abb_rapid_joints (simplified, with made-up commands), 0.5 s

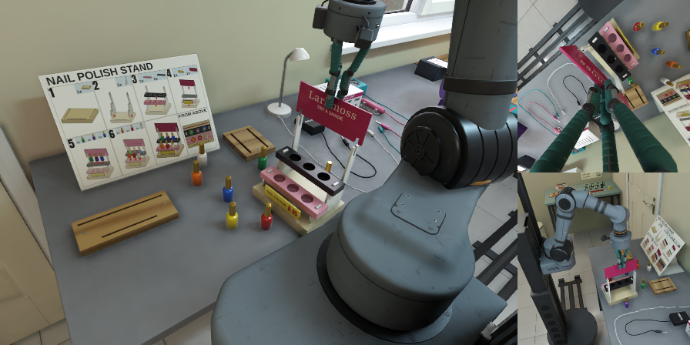R joints 73 -55 10 107 -21 74 -47, 399 -250 273, 0 0 -100, -15 99 0, 8. Torso joints 791. Base. Camera -16 258 582, 61 -47 -64, -56 -82 8
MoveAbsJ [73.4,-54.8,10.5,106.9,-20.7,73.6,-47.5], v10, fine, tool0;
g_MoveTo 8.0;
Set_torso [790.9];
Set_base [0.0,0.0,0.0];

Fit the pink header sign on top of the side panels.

MoveAbsJ [73.6,-55.1,11.2,108.3,-19.8,70.9,-46.5], v20, fine, tool0;
g_MoveTo 0.4;
Set_base [-0.1,-0.2,0.0];
